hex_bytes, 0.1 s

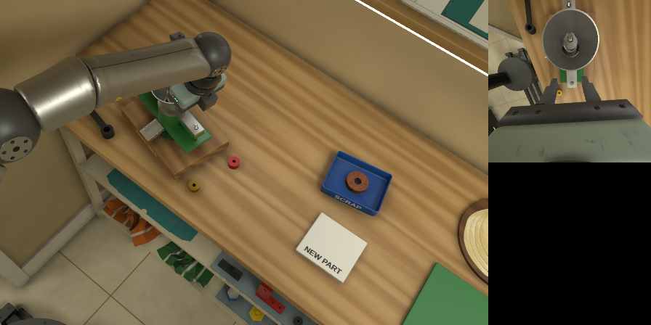R -35 854 612, -16 97 18, 75 0 66, 47. Base. Camera 1052, 8 87 49, 100 -10 0

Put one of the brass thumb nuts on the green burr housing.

74C78584982C77F6E599F800800800
